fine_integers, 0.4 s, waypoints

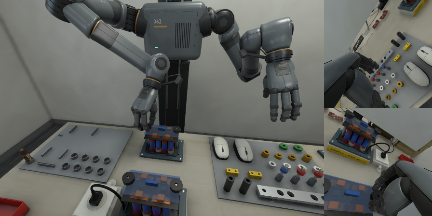R 470 -66 858, 0 1 -100, 90 -43 -1, 19, tips 17 27 123, 25 62 124, 6 63 125, -14 42 57. L 438 347 945, -13 27 -96, -98 11 16, 96, tips 17 13 122, 29 -106 123, 6 -107 125, -18 -107 121. Base. Camera 885 38 1190, -85 -10 -52, -11 99 -2
47018,-6644,85824,-26527,-16683,7,1926,1711,2682,12344,2486,6187,12444,560,6329,12477,-1351,4236,5659,43836,34689,94517,-20012,22735,4371,9600,1694,1267,12195,2906,-10601,12348,560,-10693,12459,-1799,-10701,12100,0,0,0

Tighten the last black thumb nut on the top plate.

46903,-6823,85783,-29589,-10733,20,466,1840,4148,11939,2390,5338,12168,560,5597,12175,-1346,4288,5655,43785,34597,94557,-20006,22730,4366,9600,1693,1267,12195,2906,-10601,12348,560,-10693,12458,-1799,-10701,12100,-9,-1,-5
